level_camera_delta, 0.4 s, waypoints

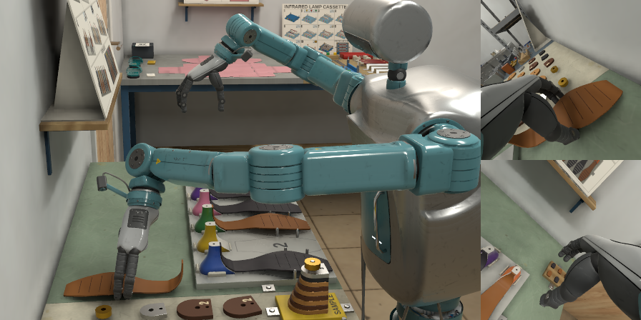R -92 395 1591, 0 100 0, -99 0 -12, 81, tips 15 -1 124, 24 95 125, 6 95 125. L -202 583 1016, -16 99 -2, -10 1 100, 66, tips 15 -7 124, 24 -90 125, 6 -87 125. Base. Camera 602, 1 32 95, 100 -2 0

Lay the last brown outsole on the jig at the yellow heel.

R500500500500500500501t500501500i500500500m500500500 L513449504500525500484t500494500i500505500m500505500 B500500500
